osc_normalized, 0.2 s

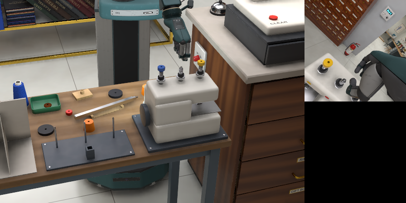R 695 177 289, 0 0 -100, 97 25 0, 9, tips 18 30 107, 18 64 108, 6 44 73. Camera 2134 -46 1090, -83 7 -56, 8 100 2

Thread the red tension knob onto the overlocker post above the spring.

[0.002, 0.004, 0.005, 0.000, 0.000, 0.000, 0.81, 0.000, 0.000, 0.000, 0.000, 0.000, 0.000, 0.000, 0.000, 0.000]
